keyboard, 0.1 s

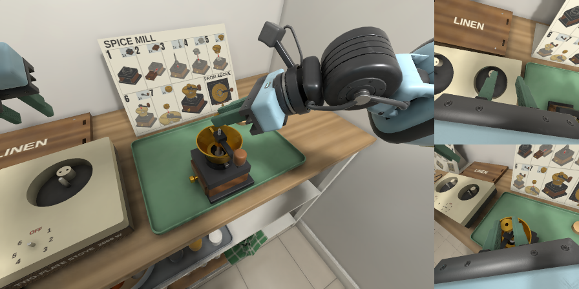R 9 209 278, -75 57 33, 40 -1 92, 22. L -328 181 252, -22 86 45, 90 0 44, 37. Base. Head -2 46. Camera 419, 0 72 69, 100 0 0

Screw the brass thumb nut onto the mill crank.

R> x22
